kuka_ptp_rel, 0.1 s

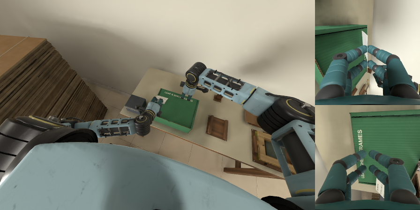R joints 74 15 -91 76 67 -78 -112, 536 -32 188, 17 -1 -99, -98 7 -17, 4, tips 19 -10 131, 19 10 131, -19 10 131, -19 -10 131. L joints 7 43 -61 127 -34 -67 -104, 435 118 193, 88 -5 -47, 47 -3 88, 0, tips 19 5 131, 19 -7 130, -19 -6 130, -19 6 130. Torso joints 865. Base. Camera 118 21 728, 48 16 -87, 31 -95 0

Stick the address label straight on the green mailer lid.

R: PTP_REL {A1 -0.17, A2 -3.03, A3 0.13, A4 -3.13, A5 -0.13, A6 -0.01, A7 -0.11}
R: GRIP(4.5)
L: PTP_REL {A1 1.51, A2 -4.65, A3 -1.05, A4 -2.79, A5 -0.30, A6 -1.54, A7 -1.67}
